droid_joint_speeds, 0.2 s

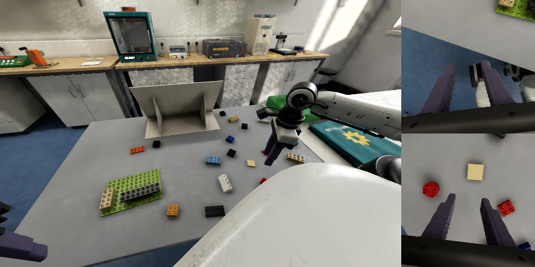R joints 100 116 -98 130 -92 92 -21, 230 -471 74, 1 1 -100, 58 -81 0, 45. L joints 121 49 -110 124 -72 82 -110, 361 189 153, 0 0 -100, 0 -100 0, 45. Torso joints 295. Base. Head -39 41. Camera 135 -53 492, 59 -47 -66, -63 -78 0

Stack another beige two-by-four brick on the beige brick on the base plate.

[-0.07, 0.47, 0.16, -0.56, 0.00, 0.05, -0.73, 0.65, 0.01, 0.00, 0.01, 0.00, 0.01, 0.01, 0.00, 0.65, -0.003, 0.000, 0.000, 0.00, 0.00, 0.00]
